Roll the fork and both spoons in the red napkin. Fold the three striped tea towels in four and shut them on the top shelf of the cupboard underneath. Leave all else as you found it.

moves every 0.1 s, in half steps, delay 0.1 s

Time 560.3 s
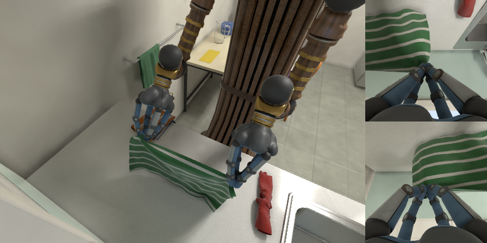C548 R469631353468574441536452420002t500490679i511502681m502512681r488498680e494639479 L543631311467575442587547511003t500508683i509499683m499486683r492498683e619646410

R501492503e496492499 L503492503e498492499
R501478503e496476499 L503478503e498478499
R501460503e494462498 L502462501e497464497
R501450503e491454496 L502450501e494458493
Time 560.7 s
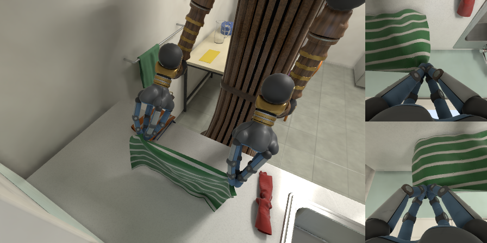C548 R469629353468574441536452420002t500490679i511502681m502512681r488498680e494637479 L543630311467575442587547511003t500508683i509499683m499486683r492498683e619645411

R501448503e489452494 L501448503e495456492
R499452502e493454497 L503452503e496458494
R501464503e500460500 L504464501e502460501
R501480503e507472505 L502480501e504470506
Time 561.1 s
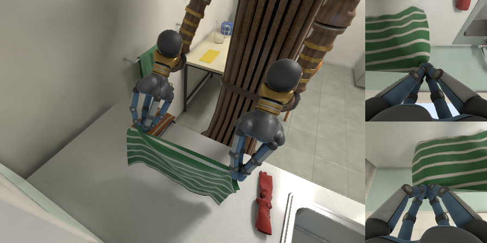C548 R468618353468574441536452420002t500490679i511502681m502512681r488498680e493627479 L543618311467575442587547511003t500508683i509499683m499486683r492498683e618635410

hold
hold
hold
hold
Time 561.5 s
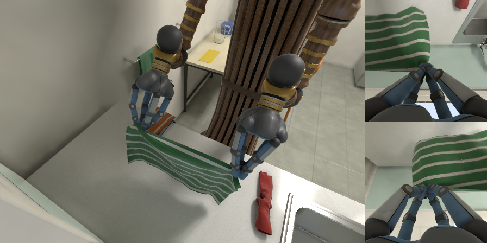C548 R469616353468574441536452420002t500490679i511502681m502512681r488498680e494624479 L543616311467575442587547511003t500508683i509499683m499486683r492498683e619631411

hold
hold
hold
hold
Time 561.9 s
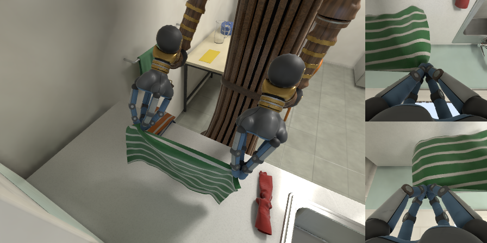C548 R468616353468574441536452420002t500490679i511502681m502512681r488498680e494624479 L543616311467575442587547511003t500508683i509499683m499486683r492498683e619631411

hold
hold
hold
hold
